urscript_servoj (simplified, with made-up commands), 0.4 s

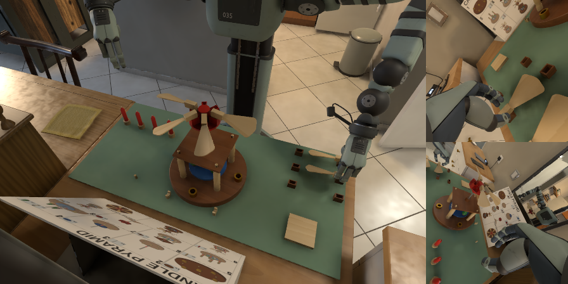R joints 140 51 58 107 53 -17 -61, 508 -199 303, 0 0 -100, 82 57 0, 31, tips 13 18 105, 20 61 105, 5 61 105, -9 34 56. L joints 142 62 -1 109 12 11 -60, 470 414 56, 0 0 -100, -100 1 0, 21, tips 13 -22 104, 20 -56 105, 6 -57 105, -8 -34 55. Torso joints 728. Base. Camera 968 244 646, -61 -25 -75, -36 93 -2
right: servoj([2.4492, 0.8852, 1.0161, 1.8695, 0.9268, -0.3007, -1.0711])
right: rq_move(158)
right: set_thumb([0.013, 0.018, 0.105])
right: set_index([0.020, 0.061, 0.105])
right: set_middle([0.005, 0.061, 0.105])
right: set_ring([-0.009, 0.034, 0.056])
left: servoj([2.4711, 1.0898, -0.0180, 1.8953, 0.2125, 0.1984, -1.0456])
left: rq_move(188)
left: set_thumb([0.013, -0.022, 0.104])
left: set_index([0.020, -0.056, 0.105])
left: set_middle([0.006, -0.057, 0.105])
left: set_ring([-0.008, -0.034, 0.055])
set_torso([0.728])
set_base([0.000, 0.000, 0.0000])

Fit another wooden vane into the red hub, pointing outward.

right: set_thumb([0.012, 0.017, 0.105])
right: set_middle([0.005, 0.062, 0.105])
left: servoj([2.4260, 1.1011, -0.0042, 1.8933, 0.1782, 0.2286, -1.0572])
left: rq_move(223)
left: set_thumb([0.013, -0.028, 0.104])
left: set_index([0.020, -0.050, 0.105])
left: set_middle([0.006, -0.049, 0.105])
set_base([0.000, 0.000, -0.0001])
